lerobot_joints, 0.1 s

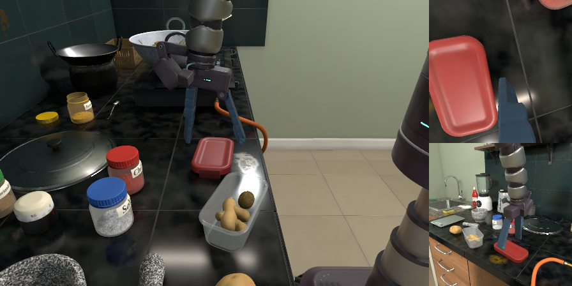R joints 3 23 3 18 3 10 84, 663 -53 882, 15 4 -99, 98 -11 15, 116. Torso joints 343. Camera 595 580 1236, 1 -86 -51, -100 -1 0
{"j1.pos": 3.1, "j2.pos": 22.8, "j3.pos": 3.2, "j4.pos": 18.1, "j5.pos": 3.0, "j6.pos": 10.1, "j7.pos": 84.3, "grip.pos": 100, "t1.pos": 342.7}

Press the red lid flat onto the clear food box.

{"j1.pos": 3.2, "j2.pos": 22.8, "j3.pos": 3.1, "j4.pos": 18.2, "j5.pos": 3.0, "j6.pos": 10.1, "j7.pos": 84.6, "grip.pos": 100, "t1.pos": 342.7}
